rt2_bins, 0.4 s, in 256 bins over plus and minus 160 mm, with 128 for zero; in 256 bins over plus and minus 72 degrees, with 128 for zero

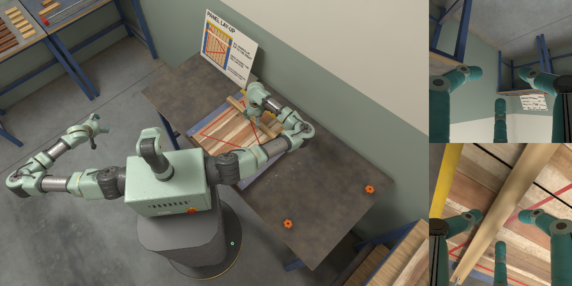R 430 -402 937, 3 -6 -100, -57 82 -6, 57, tips 0 -37 147, 31 19 147, -31 18 147. L 482 423 988, 68 0 -73, -36 87 -34, 57, tips 0 37 146, 32 -18 146, -31 -18 146. Base. Camera -348 -201 2163, 48 2 -88, -10 -99 -8

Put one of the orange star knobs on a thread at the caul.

0 128 128 141 128 128 128 152 128 128 128 129 128 128 128 128 128 128 128 128 128 128 128 152 128 128 128 128 128 128 128 128 128 128 128 128
